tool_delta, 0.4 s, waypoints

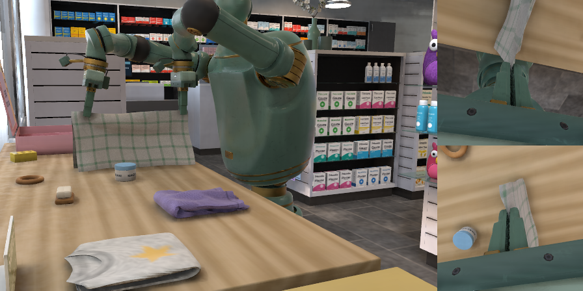R -378 98 1255, -18 98 -9, -36 2 93, 2. L -111 99 1359, -1 100 0, -38 0 92, 3. Base. Camera 267, 0 15 99, 100 -1 0

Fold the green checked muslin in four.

R502479482500505500498 L500480482501500500502 B500500500
